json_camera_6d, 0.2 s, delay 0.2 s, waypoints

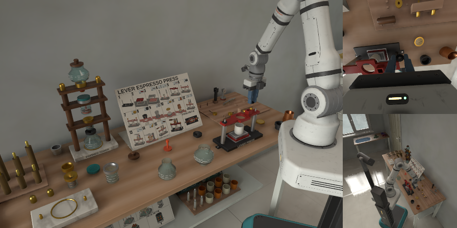R 415 -69 1288, 2 88 47, 86 -25 44, 22. Base. Camera 717, -2 -88 -47
{"arm": {"position": [0.415, -0.069, 1.288], "rotation": [-0.506, -0.399, 0.764, 0.862, -0.253, 0.439], "gripper": 0.022}, "base": [0.000, 0.000, 0.000]}

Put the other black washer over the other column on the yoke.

{"arm": {"position": [0.411, -0.057, 1.249], "rotation": [-0.523, -0.394, 0.756, 0.852, -0.260, 0.454], "gripper": 0.016}, "base": [0.000, 0.000, 0.000]}
